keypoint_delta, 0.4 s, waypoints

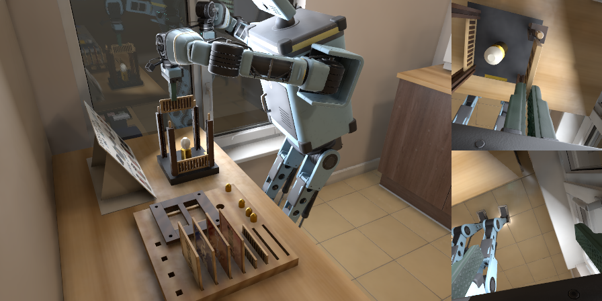R -92 411 1637, 0 100 0, -31 0 95, 110. L -210 473 1265, 0 100 0, -42 0 91, 5. Base. Camera 757, -1 49 87, 100 1 0

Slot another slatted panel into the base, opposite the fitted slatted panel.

R500500500 L493641510510501478506498487 B500500500
